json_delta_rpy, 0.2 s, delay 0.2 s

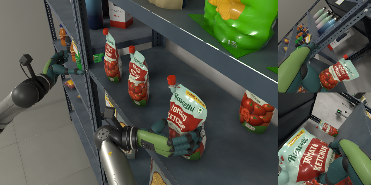R 623 69 1334, 98 7 19, 7 -100 0, 49, tips 14 11 124, 21 78 125, 3 72 127, -12 85 122, -27 90 109. L 438 481 1356, 99 10 -5, 10 -99 2, 96, tips 15 36 106, 21 -130 107, 4 -130 108, -12 -131 104, -30 -124 85. Camera 301 -336 1800, 33 74 -59, 91 -42 -2

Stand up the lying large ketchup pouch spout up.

{"right": {"grip": 1.00, "thumb": {"thumb_x": -1.5, "thumb_y": -49.0, "thumb_z": -8.8}, "index": {"index_x": 0.0, "index_y": 40.0, "index_z": -11.1}, "middle": {"middle_x": -0.2, "middle_y": 47.8, "middle_z": -11.0}, "ring": {"ring_x": 0.0, "ring_y": 31.0, "ring_z": -11.1}, "little": {"little_x": -1.7, "little_y": 22.5, "little_z": -15.5}}}
